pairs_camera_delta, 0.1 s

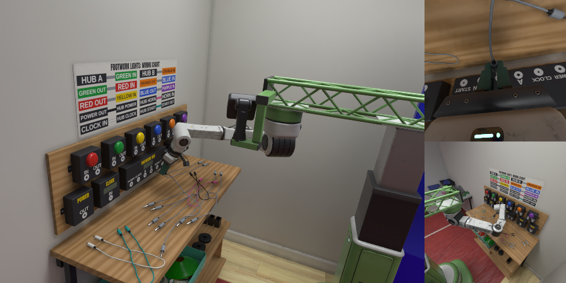R -251 153 1444, -49 76 43, -36 28 -89, 14. Base. Camera 753, 9 -94 -33

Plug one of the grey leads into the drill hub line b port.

position x=-9 y=+0 z=+2 rotation rx=+0.1 ry=-0.1 rz=+0.2 grip=-14 | base forward=+0 left=+0 turn_left=+0.0
